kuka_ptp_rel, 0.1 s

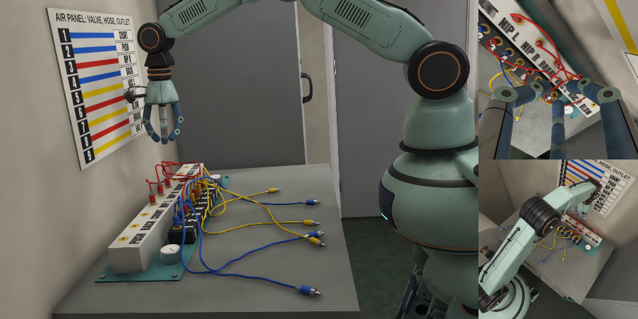R joints 6 43 65 1 64 63, 646 -61 1051, 8 0 -100, 36 -93 2, 26, tips 0 -21 147, 18 11 146, -18 10 147. Torso joints 322. Base. Camera 253 1000 1271, 18 -95 -26, -98 -16 -11

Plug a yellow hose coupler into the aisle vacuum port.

PTP_REL {A1 -0.54, A2 -2.35, A3 4.53, A4 0.30, A5 -2.06, A6 -0.13}
GRIP(25.5)
